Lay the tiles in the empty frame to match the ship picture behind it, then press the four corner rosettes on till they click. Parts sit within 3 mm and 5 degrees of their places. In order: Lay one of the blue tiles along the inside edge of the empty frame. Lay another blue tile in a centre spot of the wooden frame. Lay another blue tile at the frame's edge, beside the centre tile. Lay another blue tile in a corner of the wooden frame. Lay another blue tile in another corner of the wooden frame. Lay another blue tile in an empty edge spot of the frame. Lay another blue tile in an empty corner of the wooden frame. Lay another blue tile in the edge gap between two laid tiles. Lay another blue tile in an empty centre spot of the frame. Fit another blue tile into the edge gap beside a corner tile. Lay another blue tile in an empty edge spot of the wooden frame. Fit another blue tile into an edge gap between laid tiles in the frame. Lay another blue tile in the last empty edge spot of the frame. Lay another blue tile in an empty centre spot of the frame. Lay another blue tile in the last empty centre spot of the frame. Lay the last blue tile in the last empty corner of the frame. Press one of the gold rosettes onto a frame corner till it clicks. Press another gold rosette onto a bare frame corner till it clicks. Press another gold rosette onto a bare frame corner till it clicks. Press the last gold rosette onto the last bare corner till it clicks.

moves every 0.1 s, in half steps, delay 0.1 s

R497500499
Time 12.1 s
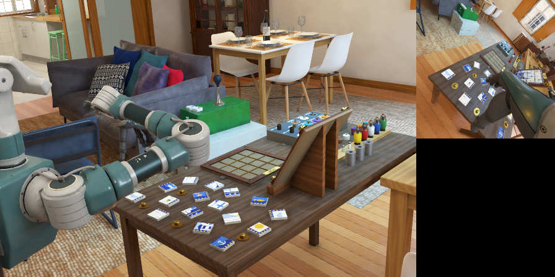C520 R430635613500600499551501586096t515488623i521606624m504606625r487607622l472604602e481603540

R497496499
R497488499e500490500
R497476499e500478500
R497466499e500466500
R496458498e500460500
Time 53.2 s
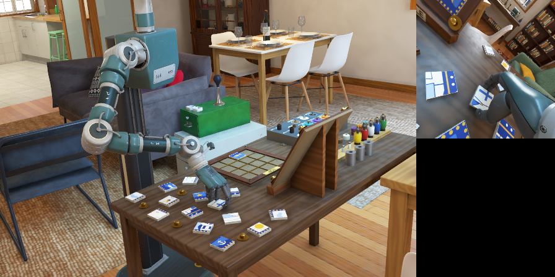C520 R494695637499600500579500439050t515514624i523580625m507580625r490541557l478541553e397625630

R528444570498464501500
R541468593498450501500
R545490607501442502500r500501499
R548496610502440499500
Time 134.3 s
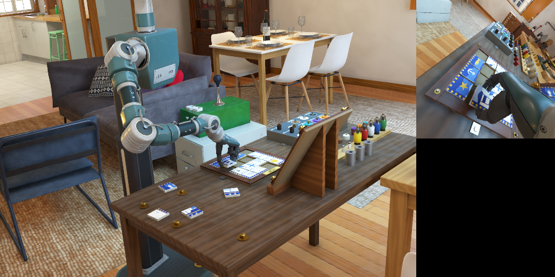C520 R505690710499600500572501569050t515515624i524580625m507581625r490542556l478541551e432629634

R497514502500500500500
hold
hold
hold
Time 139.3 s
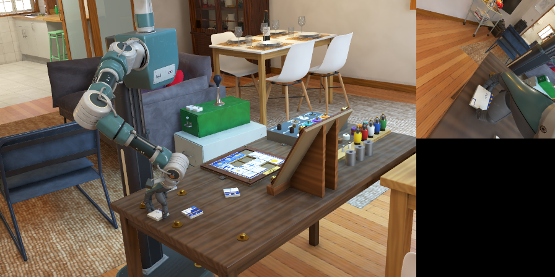C520 R441698625500600501426499568050t515515624i524580625m506580625r490540561l479540555e402598615

R516448513500508500500t501515498m500492499r500501497l500500498
R542438537500518500500
R569448560500530500500
R590470577500540500500r499501498l500501498
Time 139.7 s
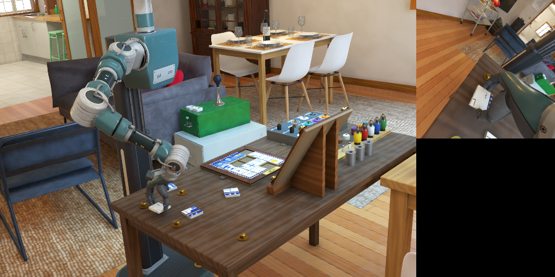C520 R446689629500600501432500573050t515515624i524580626m507580625r490541558l479541553e401595614

R600490584500546500500e556522501
R605498588500546500500e563524504
R604500587500546500500r500502499e562526506
R604500587500548500500e558530511
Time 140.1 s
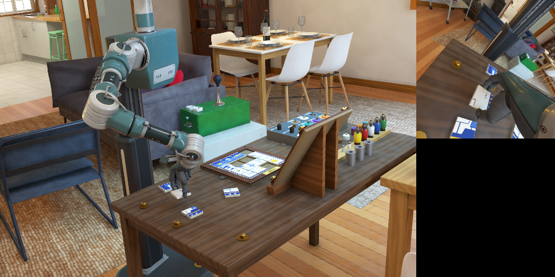C520 R464687643499600500454500589050t515515624i524580626m507580625r490541556l478542551e410599615

R604500587499548498500e558530514
R605498588501548497500e559528516
R605500588501546497500e563526518
R604498587501546497500e565524521
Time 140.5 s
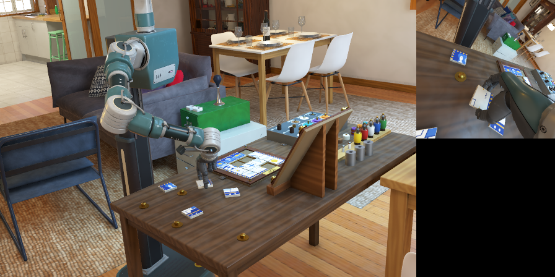C520 R485687660499600500484500599050t515515624i524580626m507580625r490543556l478542551e423604617

R604498587499546498500e568524526
R604500587499548498500e569522531
R604500587499548498500e574520535
R604500587499548498500e577516540
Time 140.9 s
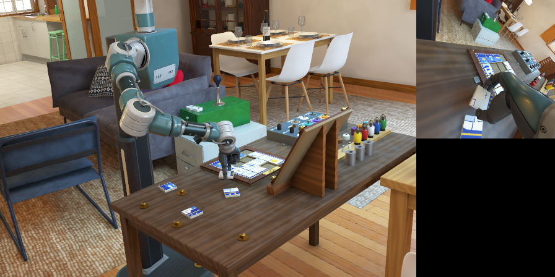C520 R506687677499600500516500599050t515515624i524580626m507580625r490543556l478542551e437609622

R604498587501546497500e578514544
R606500585501546497500e581512552
R602500583499546498500
R598502581499544498500
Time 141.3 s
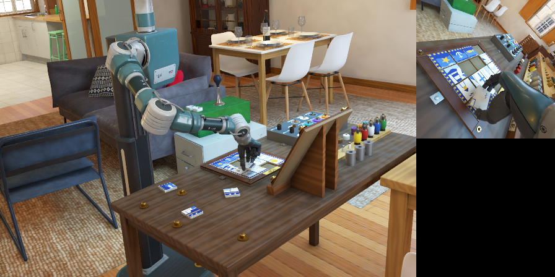C520 R529687696498600501550500586050t515515624i524580626m507580625r490543556l478542551e457612634

R584508571498538497500
R567518556498530497500
R543528536499520498500
R521532517499510498500
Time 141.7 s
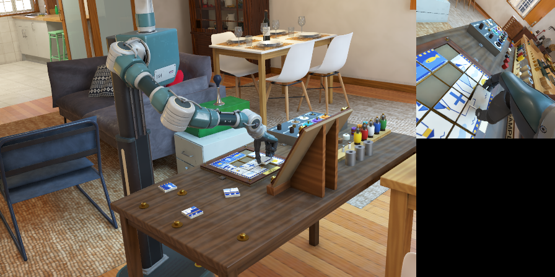C520 R545689709499600500570501572050t515515624i524580626m507580625r490543556l478542551e467616646

R505526504
hold
hold
R498500501
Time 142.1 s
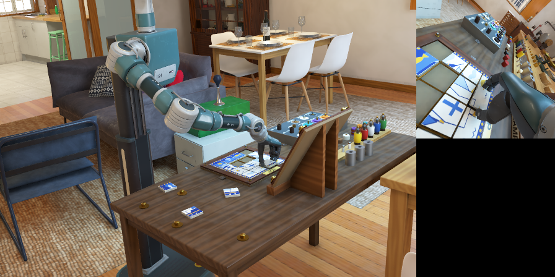C520 R547693710499600500571501570050t515515624i524580626m507580625r490543556l478542551e468618648

hold
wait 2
R501500502500502500500t501508499i500496499m499496499
R501500502500504500500t501500500i500499500m500499500
R501502502t500499500i500501500m500501500
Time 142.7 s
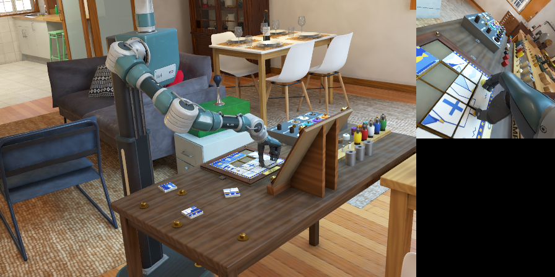C520 R547693710499600500572500569051t516514624i524580625m506580625r490543556l478542551e467618648

Rt500499500i500502500m500502500
R499498503t499499500i500503500m500503500
R497490502t500498500i500503500m500503500
R492474496500496500500t499491500i500508500m500508500r500499504l500499503e502480484
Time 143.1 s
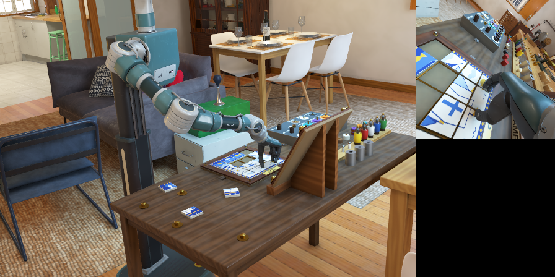C520 R547693710500600500573500569056t515512624i524583625m506583625r490543556l478542551e467618648

R484462484500490500500t500492500i500506500m500506500
R464466454500476500500r500498507l501498506
R442480428498462501500t500498500r500500504
R426492408498452501500i499500500r500501503l500500503
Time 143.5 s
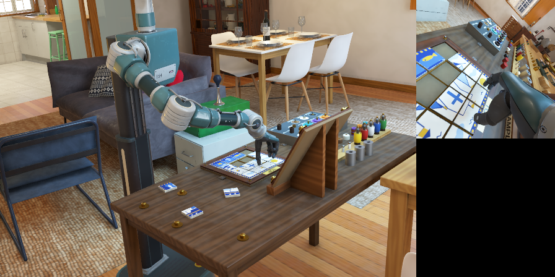C520 R540687702499600499562501579070t515504624i524589625m506589625r490541562l479539557e463613639

R421496404500448500500r500500502l500500502
R421500404501446502500r500500502l500500502
R421502404501446502500
R422502406501446502500r500499501e452490468
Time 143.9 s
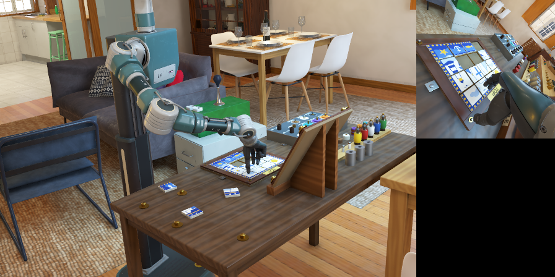C520 R527687685500600500534500594070t515504624i523589625m506589625r490542564l478539559e453612631

R424502404498448501500r500499501e458484470
R428504411498452501500e467486476
R436508423499458503500r500499501
R452518443499468503500
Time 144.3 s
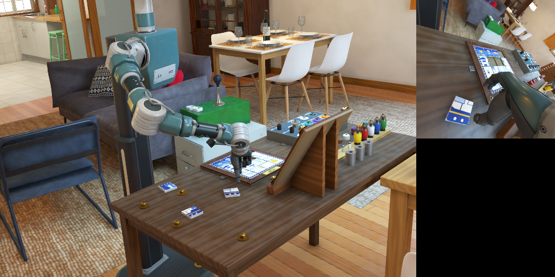C520 R511687664500600500497500600070t515504624i523589625m506589625r490541565l478540559e442609624

R471524464498480501500
R486518486500490500500
hold
hold
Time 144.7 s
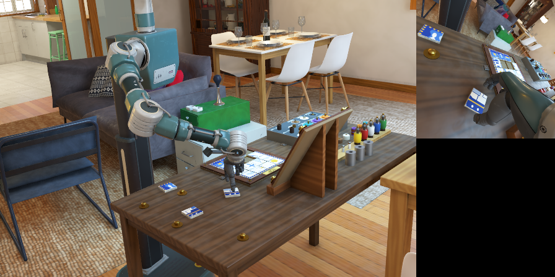C520 R507691659500600501488499599070t515504624i523589625m506589625r490540566l478540559e441610624

R499500503498500501500
hold
R499512503498502501500t500506500i500495500m500494500
R498534504500504500500t500511500i500489500m500489500
R496546505500504500500t500504500i500499500m500498500
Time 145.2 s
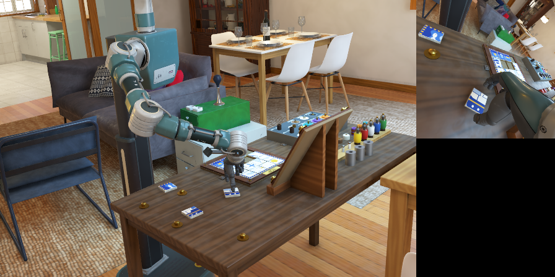C520 R507691659500600500488500599068t515505624i523588625m506588625r490540566l478540559e441611625

R497536502t500508500i500497500m500497500r500501498l501500499
R498518501t500502500i500497500m500497500r500501500l500499500
R499506503t500503500i500496500r500500501
Rt500499500i501500500m500499500
